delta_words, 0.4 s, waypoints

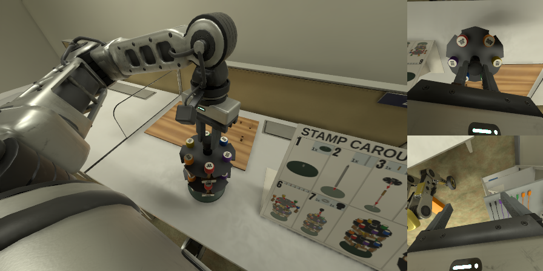R 496 199 -366, 0 100 0, 85 0 -52, 110. L 11 249 235, 0 100 0, -78 0 63, 31. Base. Head 31 45. Camera 482, 0 70 71, 100 0 0

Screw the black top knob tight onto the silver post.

R down 1 L right 1 away 1 cw 39 close 4 E499500
